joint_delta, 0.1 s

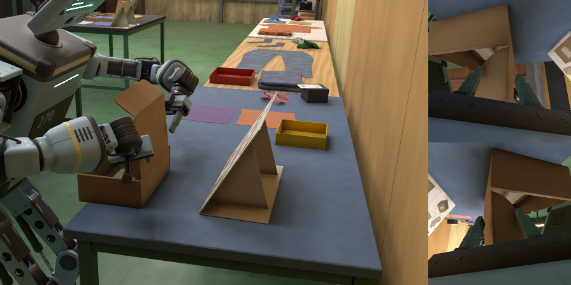R joints 97 65 -75 113 127 -63 -79, 425 -178 140, -13 77 -63, -92 -32 -21, 61. L joints 95 52 -71 110 120 -63 -70, 436 100 145, -18 -76 -62, 90 -38 20, 63. Torso joints 418. Base. Camera 813 -1401 662, -13 93 -34, 99 15 3

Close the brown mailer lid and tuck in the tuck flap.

R508490507458543441519504 L509491508459548447515500 B500500500
